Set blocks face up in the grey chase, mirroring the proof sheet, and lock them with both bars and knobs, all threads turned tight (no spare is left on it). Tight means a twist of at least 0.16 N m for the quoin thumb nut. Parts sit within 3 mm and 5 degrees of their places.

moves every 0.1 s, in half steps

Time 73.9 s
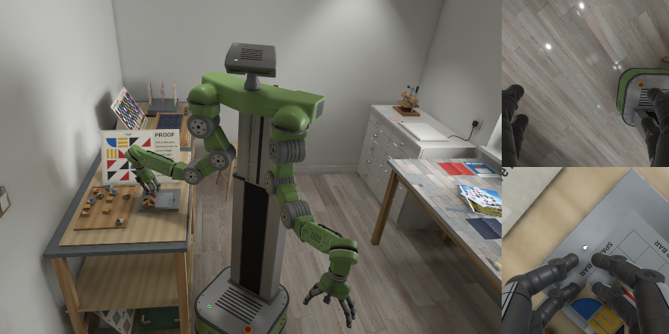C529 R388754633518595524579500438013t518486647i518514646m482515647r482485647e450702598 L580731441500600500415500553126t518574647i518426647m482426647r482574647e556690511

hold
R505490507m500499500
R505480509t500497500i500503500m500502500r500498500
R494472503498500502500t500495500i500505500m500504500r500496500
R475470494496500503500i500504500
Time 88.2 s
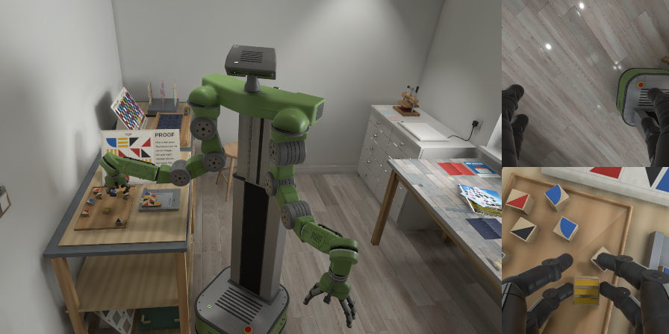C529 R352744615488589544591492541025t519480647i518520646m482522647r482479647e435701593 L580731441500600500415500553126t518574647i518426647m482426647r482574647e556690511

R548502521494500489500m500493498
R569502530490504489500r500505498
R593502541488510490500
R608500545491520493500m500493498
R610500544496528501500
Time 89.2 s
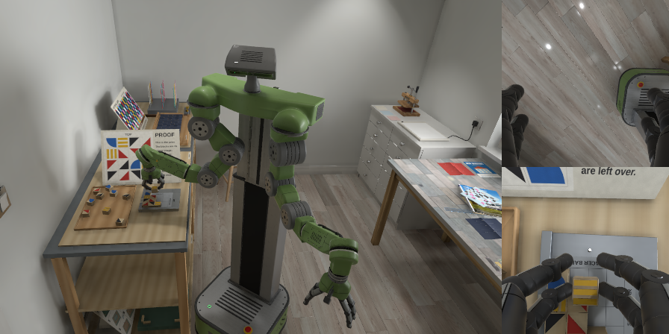C529 R393745631498592540598495517025t519480647i518520646m482521647r482479646e468703594 L580731441500600500415500553126t518574647i518426647m482426647r482574647e556690511

R539502518508510511500
R526500512505506507500
R511500504r500508498
hold
Rm500492498
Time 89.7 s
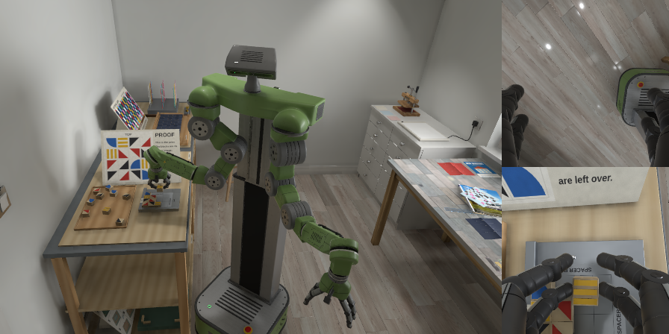C529 R398745633495590543599500512025t519480647i518520646m482521647r482479646e475703592 L580731441500600500415500553126t518574647i518426647m482426647r482574647e556690511

Rr500509498
hold
Rm500491498
R500510502r500509498
R498530502
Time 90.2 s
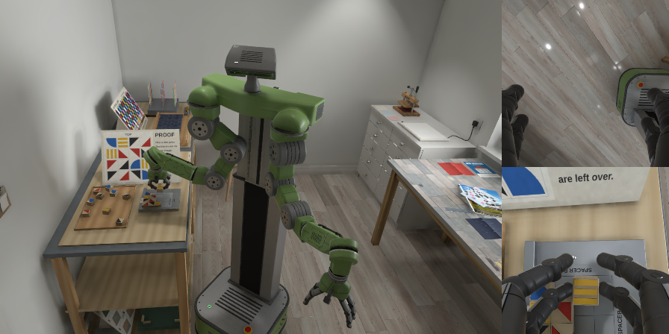C529 R398747634495590543599499512025t519480647i518520646m482521647r482479647e475704592 L580731441500600500415500553126t518574647i518426647m482426647r482574647e556690511

R498542502
R500542502
R500532502t500494500i500506500m500497498r500503498
Rt500493500i500507500m500500498r500500498
Rm500501498r500499498
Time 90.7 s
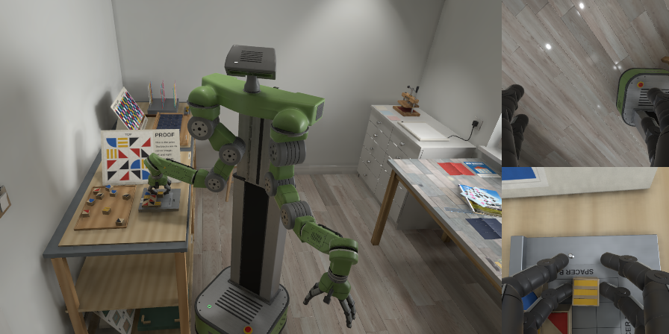C529 R398754634495590543599499512036t519474647i518525646m482522646r482478646e476706592 L580731441500600500415500553126t518574647i518426647m482426647r482574647e556690511

Rm500502499r500499499
Rm500502499r500498499
Rm500503500r500497500
Rm500504501r500496501
hold
Rr500498501
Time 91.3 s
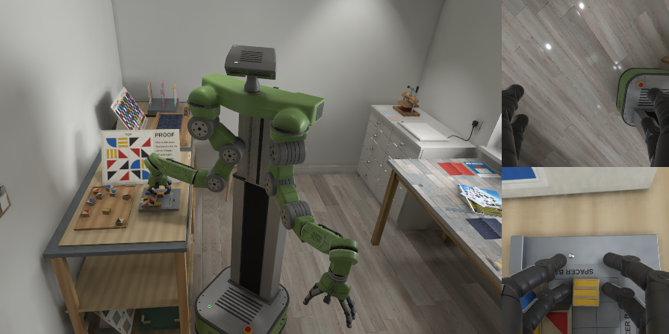C529 R398754634495590543599500512039t519473647i518527646m482527646r482474646e476706592 L580731441500600500415500553126t518574647i518426647m482426647r482574647e556690511

hold
R500492502
R500474502
R503470504496512503500t500505500i500495500m500495500r500505500
R507482509490532503500t500510500i500490500m500490500r500510500
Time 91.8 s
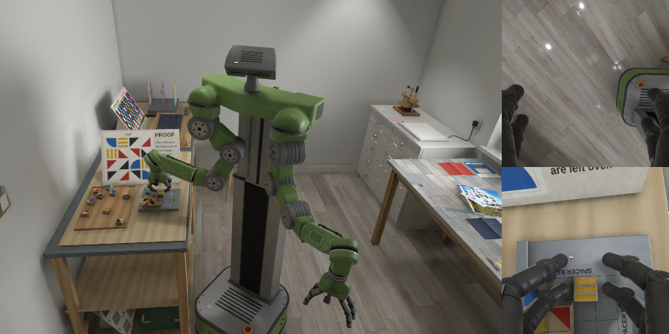C529 R399750634497591542600501505033t519476647i518525646m482525646r482475646e475705592 L580731441500600500415500553126t518574647i518426647m482426647r482574647e556690511

R510494513486548504500t500503499i500495499m500495499r500505499
R512500512486558504500t500501500i500499500m500500501r500501500
R514502512488562502500t500503500i500497500m500497500r500503500
R514502514488564500500t500504499i500496499m500496499r500504499
R512504514492556499500t500501500i500499500m500498500r500501500
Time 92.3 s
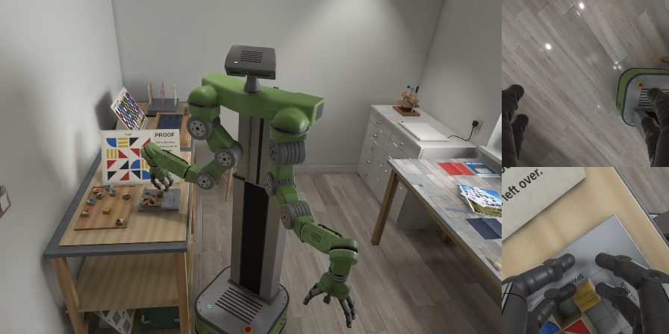C529 R403750637514595527587501451020t519482646i518518646m482518646r482482646e466705593 L580731441500600500415500553126t518574647i518426647m482426647r482574647e556690511

R510512511496542499500t500501500i500499500m500499500r500501500
R503518504498524498500t500504499i500494498m500494498r500506498
R492522497498510500500t500499500i500500501m500500501r500499500
R481518493t500503499i500495499m500495499r500505499
R472508490t500499501i500502501m500502501r500498501
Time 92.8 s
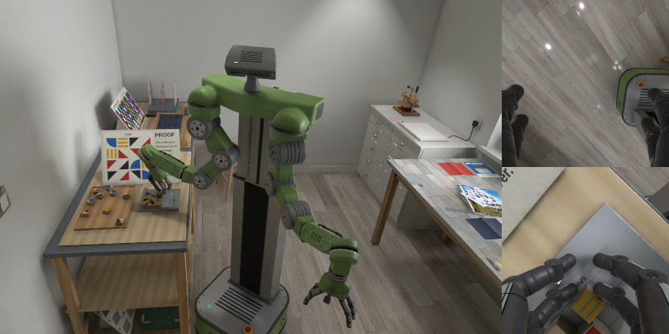C529 R401754636518596523578500438015t519484645i518515646m482515646r482485645e461706595 L580731441500600500415500553126t518574647i518426647m482426647r482574647e556690511

R468502489t500501500i500497499m500497499r500502500
R466500489t500499501i500502501m500502501r500498501
R475500492r500498501
hold
R498498500
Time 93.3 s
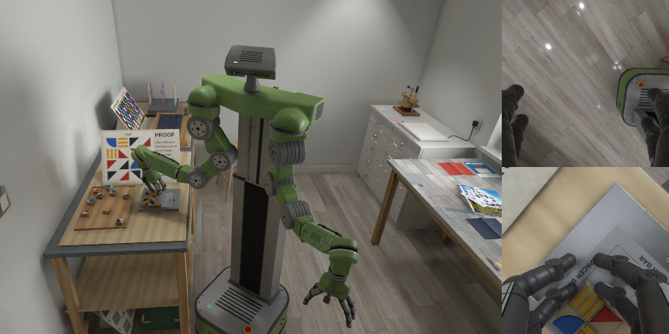C529 R395755634518595523578500438018t519483646i518516646m482517647r482483646e456706596 L580731441500600500415500553126t518574647i518426647m482426647r482574647e556690511

hold
hold
hold
R505492505
R506482511t500498500i500503500m500501499r500498500
R497472508m500502500
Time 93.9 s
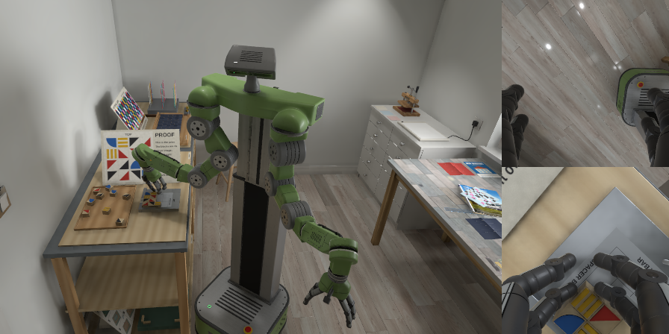C529 R395752635518596523578500438019t519483646i518517646m482517646r482482646e456705596 L580731441500600500415500553126t518574647i518426647m482426647r482574647e556690511

R482468503498502502500i500502500
R453478497495506505500
R427492497493508507500
R404498494491510509500
R394498491488512514500
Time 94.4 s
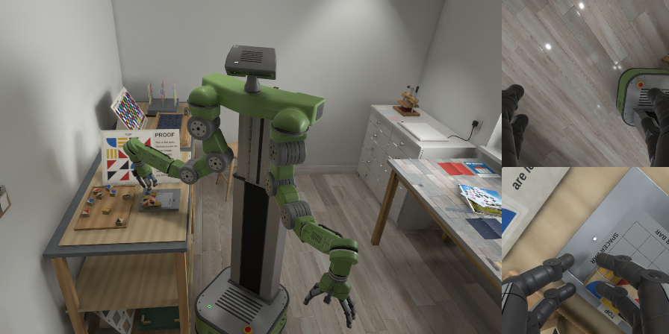C529 R380748633515597518575501434022t519481646i518519646m482519647r482481646e443703600 L580731441500600500415500553126t518574647i518426647m482426647r482574647e556690511

R390496492488514514500
R390494492488514514500
R392494492488512514500
R394496493488512514500
R408496493490512514500
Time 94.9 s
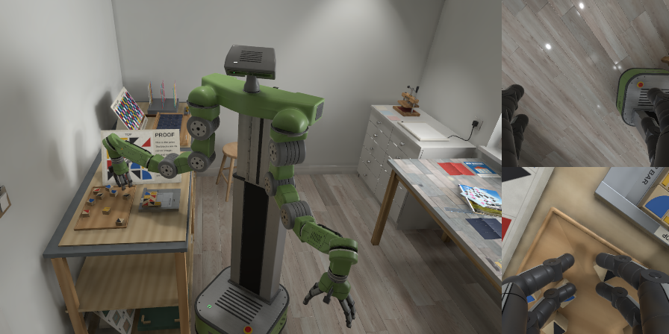C529 R350747630506600505566500425022t519481646i518519646m482519647r482481646e419700607 L580731441500600500415500553126t518574647i518426647m482426647r482574647e556690511

R426496495492510511500
R451496497493506509500
R471496498
R490498499499502504500
hold
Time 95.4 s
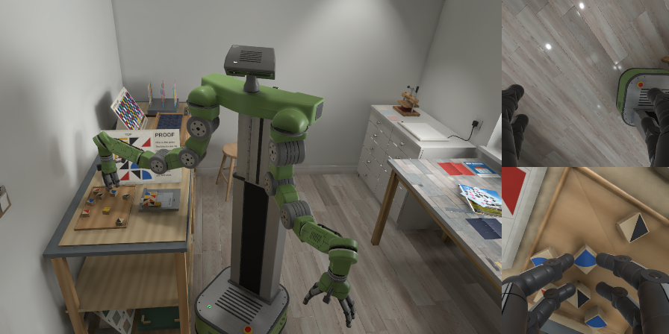C529 R337747629501600500562499421022t519481646i518519646m482519647r482481646e410697609 L580731441500600500415500553126t518574647i518426647m482426647r482574647e556690511

hold
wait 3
R502498502
hold
hold
R502512502
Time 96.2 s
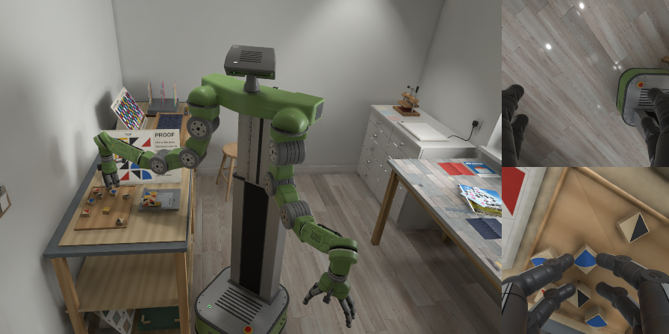C529 R337747629500600500562500421022t519481646i518519646m482519647r482481646e410697609 L580731441500600500415500553126t518574647i518426647m482426647r482574647e556690511

R502528502
R502534500
R502534500
R502532502
R502524502t500502500i500498500m500497500r500502500
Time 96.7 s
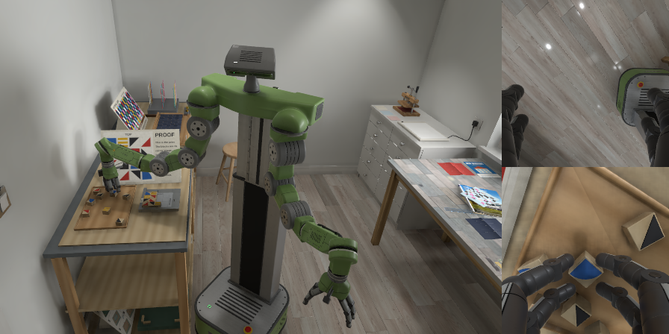C529 R337756629501600500562500421022t519481646i518519646m482519647r482481646e411700609 L580731441500600500415500553126t518574647i518426647m482426647r482574647e556690511

R504512501t500505500i500495500m500495500r500505500
R502502500m500495500
R502500500t500505500i500495500m500495500r500505500
Rt500505500i500495500m500495500r500505500
Rt500505500i500495500m500495500r500505500
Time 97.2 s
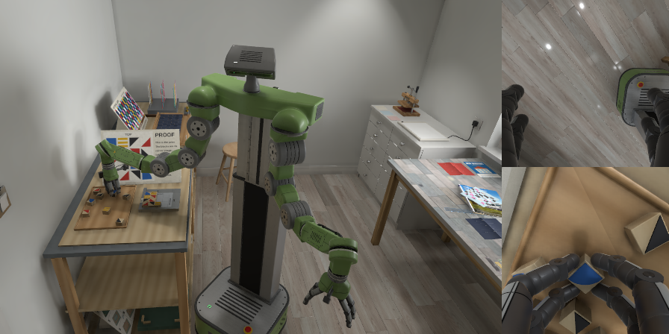C529 R338757629500600500562500421010t519488647i518513647m482513647r482487647e411700609 L580731441500600500415500553126t518574647i518426647m482426647r482574647e556690511

Rt500501500i500499500m500499500r500501500
Rt500504498i500494497m500493497r500506497
Rt500507496i500488495m500487494r500511495
Rt500510495i500485493m500484492r500515493
R502494502m500486494
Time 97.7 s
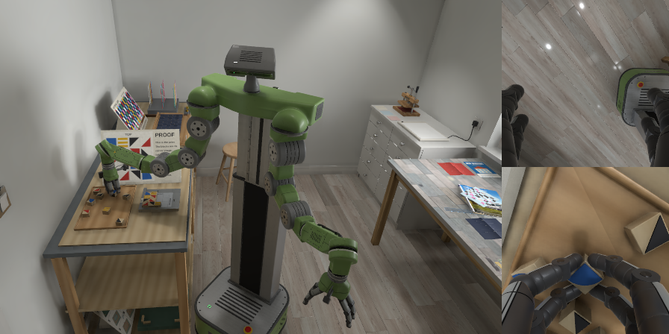C529 R338757629501600500562500421004t519490646i518510646m482510646r482489646e411701609 L580731441500600500415500553126t518574647i518426647m482426647r482574647e556690511

R502474502i500488494
R504454501i500488495r500513494
R510448501i500489495
R526456496500498500500
R555474490500494500500
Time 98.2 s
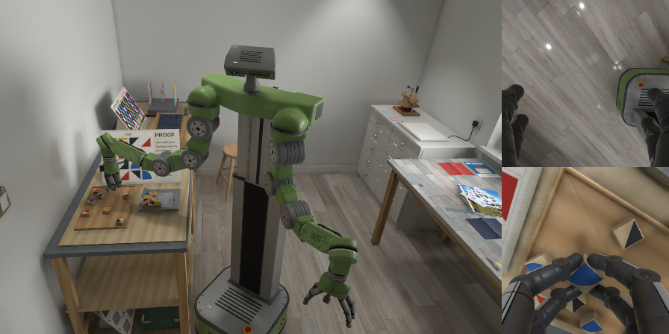C529 R341747628499600500563501422004t519491645i518510645m482510646r482489646e413699608 L580731441500600500415500553126t518574647i518426647m482426647r482574647e556690511

R584492483500492498500
R606500478500490498500
R618500474498490498500
R621500474498488498500
R621502474500488498500
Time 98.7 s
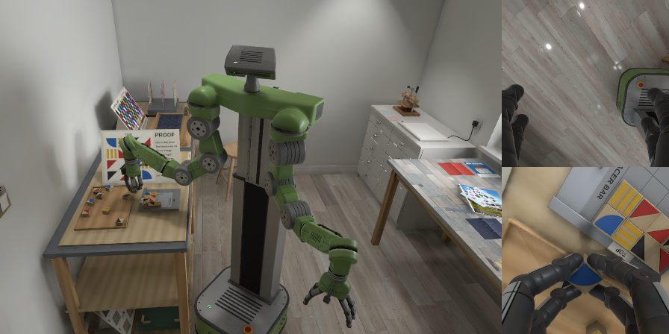C529 R371746622498600500570501428003t519491645i518510645m482510646r482489646e439706602 L580731441500600500415500553126t518574647i518426647m482426647r482574647e556690511

R620502474499490496500
R620502474499488496500e612492465
R620502476499488496500e614486463
R616504477499490496500e610486462
R598504479500492498500
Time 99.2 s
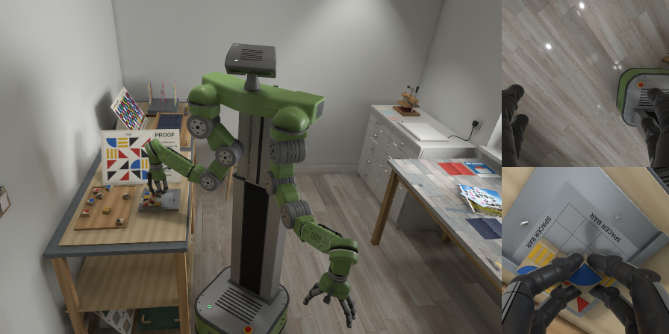C529 R403746615499600500576501436003t519491645i518510645m482510646r482489646e470705592 L580731441500600500415500553126t518574647i518426647m482426647r482574647e556690511

R577502485500492498500
R549502491
R526504496
R512504500t498505498i501491497m501489495r501512495
R502502502500498498500t498504499i501494498m501491496r501509496
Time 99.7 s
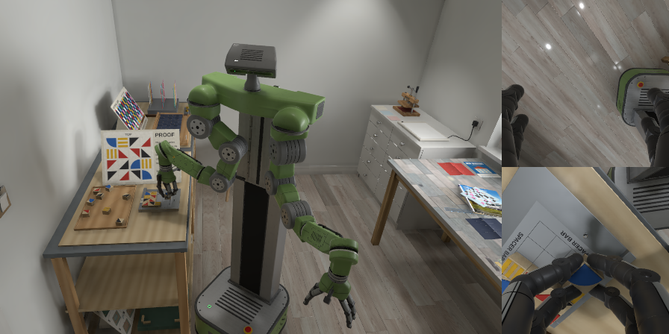C529 R412747613500600500578500438004t519491646i518510646m482510646r482489646e482703587 L580731441500600500415500553126t518574647i518426647m482426647r482574647e556690511

R500500502i501494498m501491496r501510496
Rt499505498i501493497m501491496r501510496
R500504502i501493497m501490496r501510496
R498520502
R498536502
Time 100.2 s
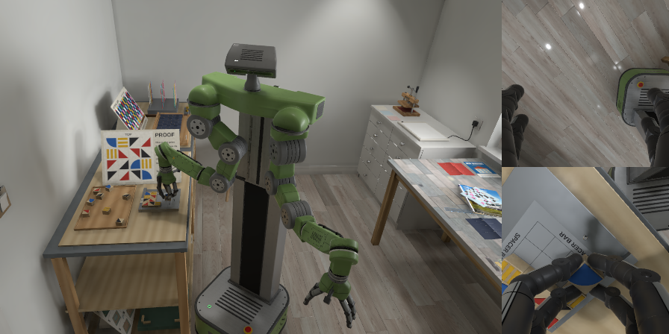C529 R412750613500600500579500438005t519490646i518510646m482511646r482489646e482704587 L580731441500600500415500553126t518574647i518426647m482426647r482574647e556690511

R498542502
R500538500t499504498i501494498m501493497r501507497
R500522500t500501499i500498499m500497499r500502499
R500506502t500499500i500501500m500501500r500499500
Rt500499500m500501500r500499500
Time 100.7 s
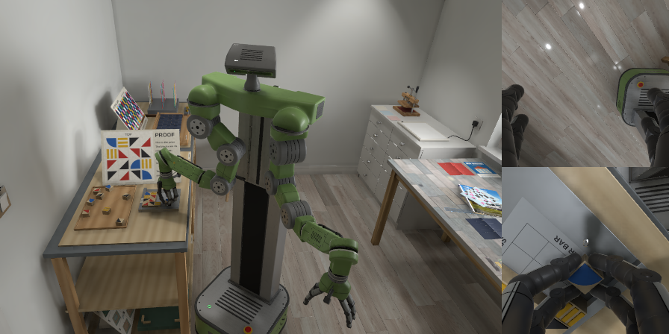C529 R412756613500600500579500438008t519488646i518512646m482512646r482487646e483707587 L580731441500600500415500553126t518574647i518426647m482426647r482574647e556690511

R500500502t500498500i500502500m500502500r500499500
Rt500498500i500502500m500502500r500498500
Rt500497500i500503500m500503500r500497500
Ri500503500r500497500
Rt500498500i500502500m500502500r500499500
hold
R500498502t499499500i500501500m500501500
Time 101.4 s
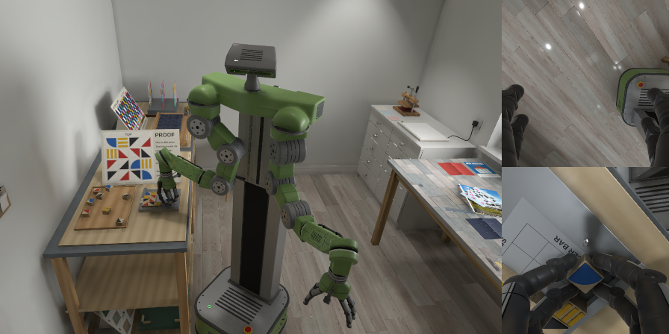C529 R412756613500600500579500438016t519484646i518516646m482516646r482484646e483707587 L580731441500600500415500553126t518574647i518426647m482426647r482574647e556690511

R500482502t499499500m500501500r500499500
R503468506
R513476518
R523490531i500501500
R525500535
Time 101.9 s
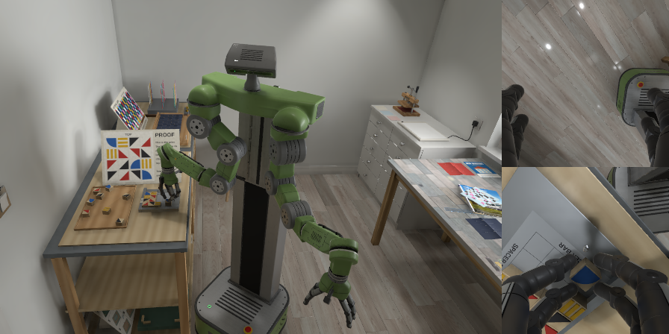C529 R415751617500600500579500438017t518484646i518516646m482517647r482483646e483705584 L580731441500600500415500553126t518574647i518426647m482426647r482574647e556690511

R523510531
R511520517
R498526500
R488518486
R480506475
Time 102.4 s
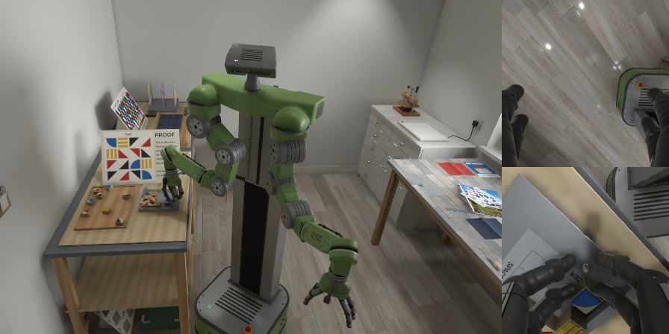C529 R417755619500600500579500438018t518484646i518517646m482517647r482483646e483706583 L580731441500600500415500553126t518574647i518426647m482426647r482574647e556690511

R478500473
R482500474
R490500485
R495500497
hold
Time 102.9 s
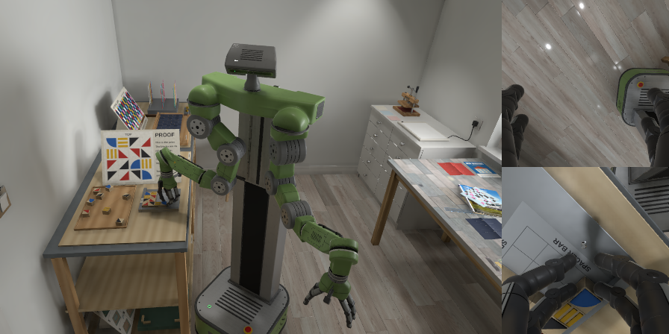C529 R413755613500600501579500438018t518484646i518517646m482517647r482483646e483707586 L580731441500600500415500553126t518574647i518426647m482426647r482574647e556690511

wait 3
R496502503
hold
Rr500501500
hold
hold
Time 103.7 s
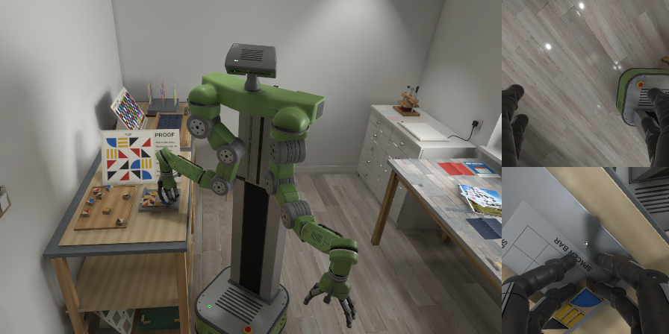C529 R413756614500600500579500438018t518483646i518517646m482517647r482483646e483707586 L580731441500600500415500553126t518574647i518426647m482426647r482574647e556690511

R503490506
R505480509t500497500i500502500m500502500r500498500
R495474509500496500500
R478470503500492500500
R445478498500482500500
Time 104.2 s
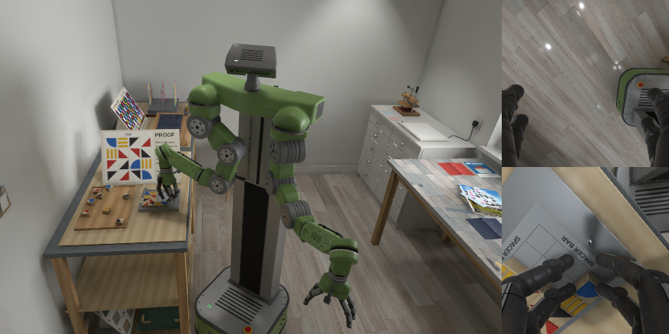C529 R411750615500600500581500441022t518481646i518519646m482519647r482481646e481705587 L580731441500600500415500553126t518574647i518426647m482426647r482574647e556690511

R415492496500472498500
R393498498498464498500
R384496497498460500500
R382496495500460502500
R382496493500460502500
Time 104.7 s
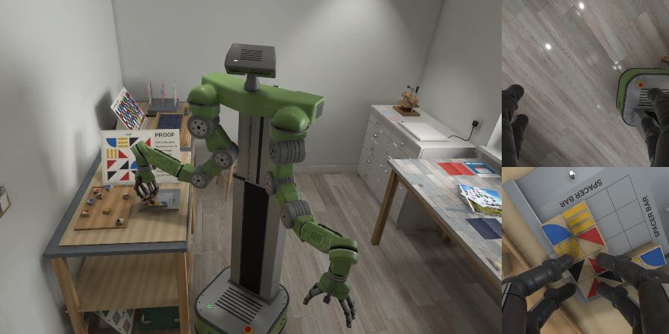C529 R383749613502600500595499470023t518481646i518519646m482519647r482481646e455705596 L580731441500600500415500553126t518574647i518426647m482426647r482574647e556690511

R384494493498460502500
R384494495499460504500
R382496495499458504500
R382496495501460504500
R382494495501460504500
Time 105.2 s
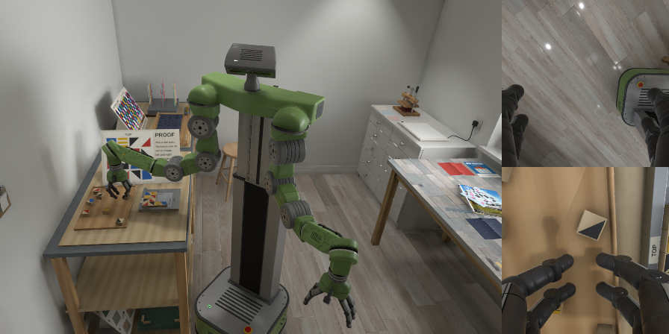C529 R351748610502600500600498508023t518481646i518519646m482519647r482481646e425699600 L580731441500600500415500553126t518574647i518426647m482426647r482574647e556690511

R384494495499460504500
R388494494499460504500
R394496497501464504500
R417496498501472504500
R441494499499480504500
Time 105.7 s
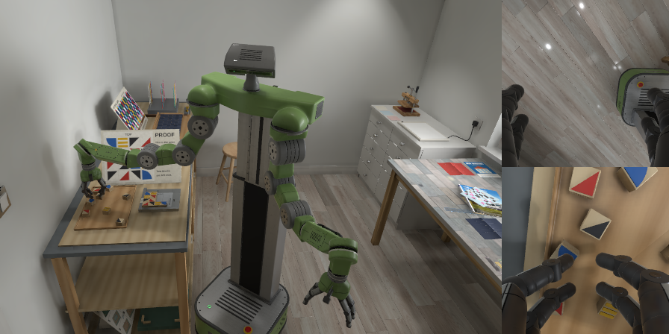C529 R322747609502600500591498541023t518480646i518519646m482519647r482481646e398685601 L580731441500600500415500553126t518574647i518426647m482426647r482574647e556690511

R465496499499486504500
R480498501
R492498501501498504500
hold
hold
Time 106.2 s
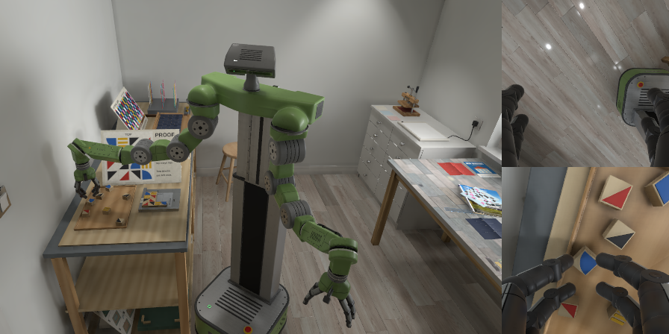C529 R317747608501600500588499547023t518480646i518519646m482519647r482481646e393681601 L580731441500600500415500553126t518574647i518426647m482426647r482574647e556690511

R502500500
hold
R502506502
R500518502500498500500
R500530500
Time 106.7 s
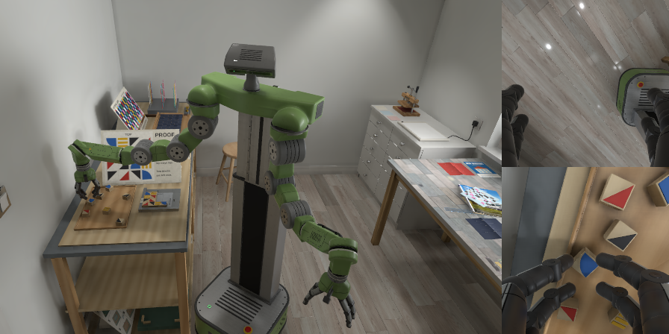C529 R317749608501600500588499547023t518480646i518519646m482519647r482481646e393681601 L580731441500600500415500553126t518574647i518426647m482426647r482574647e556690511

R502534500
R502532500
R502528502
R502518502t500504500i500496500m500495500r500505500
R502506502
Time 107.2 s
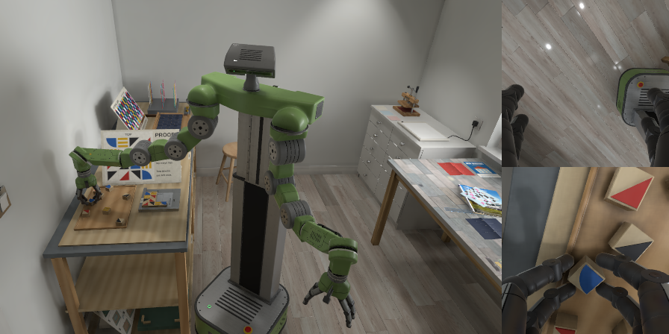C529 R316757608501600500588499548021t518481646i518518646m482518647r482482646e392682601 L580731441500600500415500553126t518574647i518426647m482426647r482574647e556690511

Rt500504500i500496500m500495500r500505500
R504500499t500504500i500496500m500495500r500505500
Rt500504500i500496500m500495500r500505500
Rt500504500i500496500m500495500r500505500
Rt501500500i500499500m500498499r500501500
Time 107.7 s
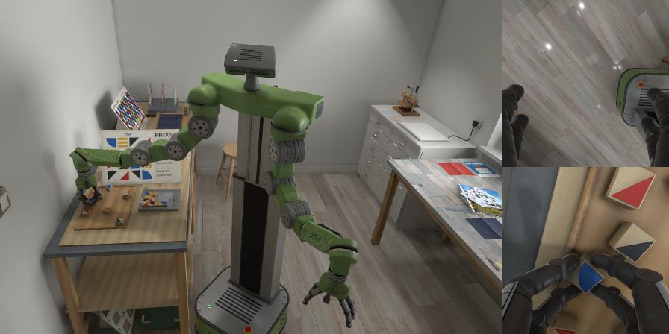C529 R316758608500600500588499548010t518487647i518513647m482512647r482488647e392683601 L580731441500600500415500553126t518574647i518426647m482426647r482574647e556690511

Rt500503498i500494497m500493497r500506497
Rt500507496i500488494m500488494r500512494
Rt500510496i500486494m500485493r500515493
R500484502m500487494r500513494
R502462502m500489495
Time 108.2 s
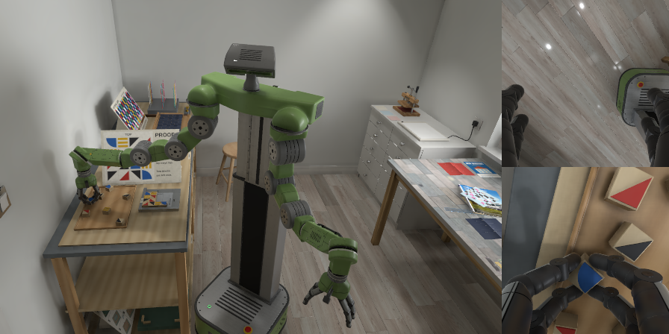C529 R316756608500600500588499548007t519489646i518512646m482508645r482490646e392682601 L580731441500600500415500553126t518574647i518426647m482426647r482574647e556690511

R508448501500502500500
R518450501500506500500
R541466506500514500500
R575484513500526500500
R604496517500538498500
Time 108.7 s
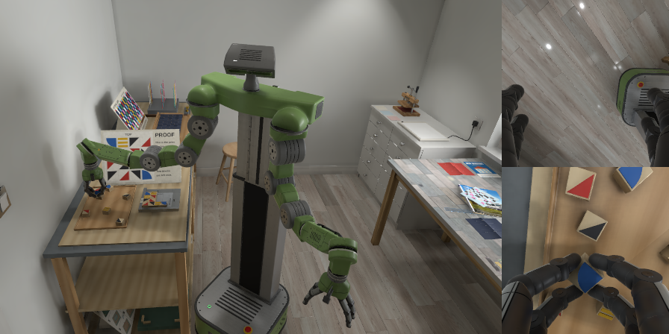C529 R328747610499600500594501534007t519489646i518512646m482509645r482490646e402688601 L580731441500600500415500553126t518574647i518426647m482426647r482574647e556690511

R618500517500544498500
R624500518500546498500
R624500518499546496500
R624502518499546496500
R622502518499546496500
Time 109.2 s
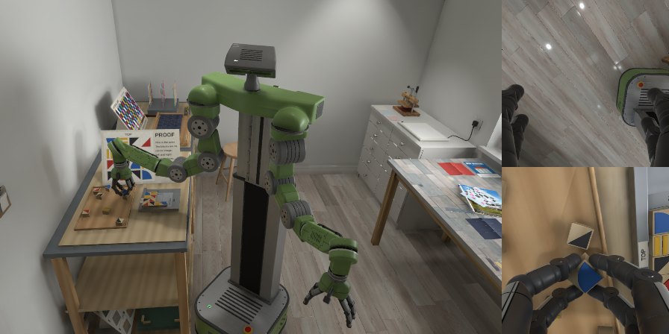C529 R361746615498600500600502492007t519489646i518512646m482509645r482490646e432701600 L580731441500600500415500553126t518574647i518426647m482426647r482574647e556690511

R624502520499546496500
R624502520499548496500
R622504518499546496500t499508496i501487494m501490496
R622504518499546496500
R608502518499540496500
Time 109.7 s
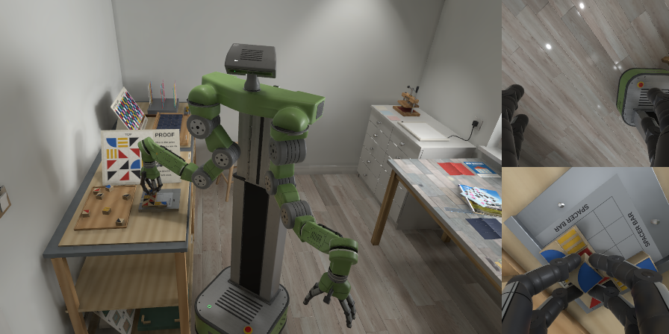C529 R394746620499600500587501451007t519489645i518511645m482509645r482490646e461705595 L580731441500600500415500553126t518574647i518426647m482426647r482574647e556690511

R585502514499532496500
R558504510499522496500
R535504507500514498500
R517504506500508498500
R507502503
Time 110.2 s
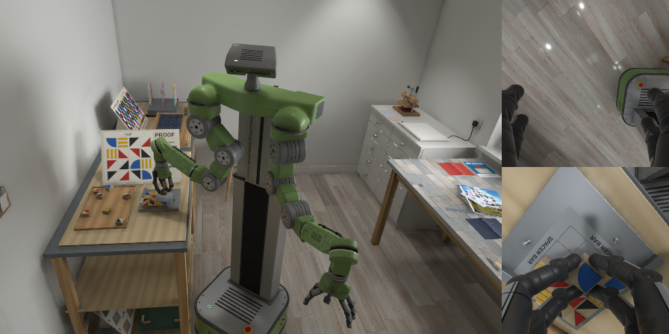C529 R405747621499600500579500438007t519488645i518511645m482509645r482490646e472705589 L580731441500600500415500553126t518574647i518426647m482426647r482574647e556690511

Ri501487495m501490496r501512495
Ri501487495m501490496r501512495
Ri501487495m501490496r501512495
R500510502i501487495m501490496r501512495
R498530502i501487495m501490496r501512495
R498542502i501487494m501490496r501512495
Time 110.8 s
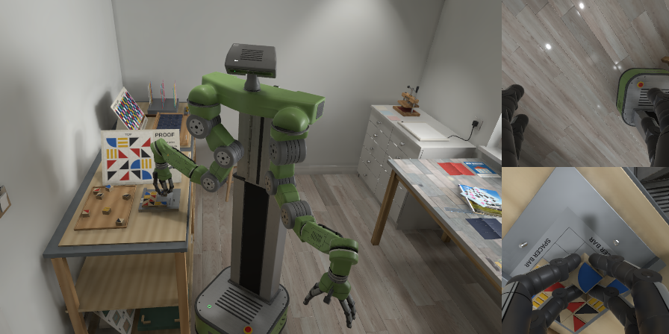C529 R406750621500600500579500438007t519489645i518511646m482509646r482491646e472706589 L580731441500600500415500553126t518574647i518426647m482426647r482574647e556690511

R500542502i501487494m501490496r501512495
R500530502t499504498i501493497m501495498r501506497
R500514502t500501500i500500501m500499500r500501500
Rt500499500i500501500m500501500r500499500
Rt500499500i500502500m500502500r500499500
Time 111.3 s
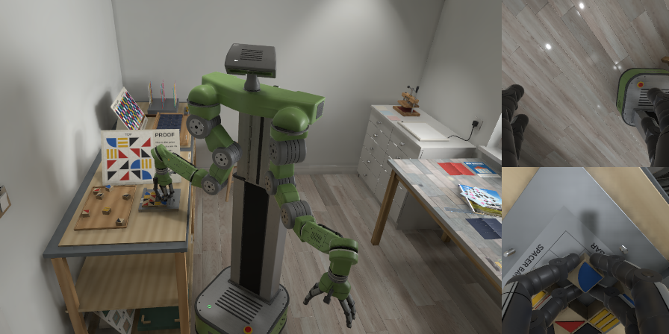C529 R405756621500600500579500438010t519487646i518513646m482510646r482489646e473709589 L580731441500600500415500553126t518574647i518426647m482426647r482574647e556690511

Rt500498500m500502500r500498500
Ri500501500m500502500
Rt500498499r500499499
Ri500501499r500499499
R500490502t500501500
